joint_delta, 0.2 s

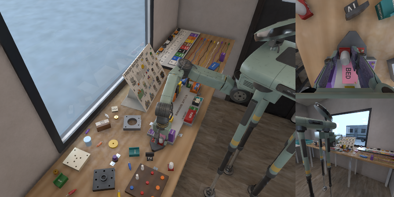R joints -25 104 -90 95 -76 88 10, 378 508 840, 0 0 -100, 94 34 0, 37. Torso joints 580. Base. Camera -72 1039 1814, 53 -50 -69, -69 -72 0

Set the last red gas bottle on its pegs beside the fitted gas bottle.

R500514514492515515496500 B500500500
